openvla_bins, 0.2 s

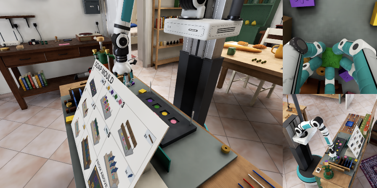R -103 -47 826, 0 86 52, -12 51 -85, 35, tips 0 -25 147, 20 -7 146, 15 21 147, -15 21 147, -20 -7 146. Base. Camera 441, 0 -86 -52

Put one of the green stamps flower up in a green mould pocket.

136 110 108 128 129 129 33 128 128 128 128 128 128 128 128 128 128 128 128 128 128 128 128 128 128
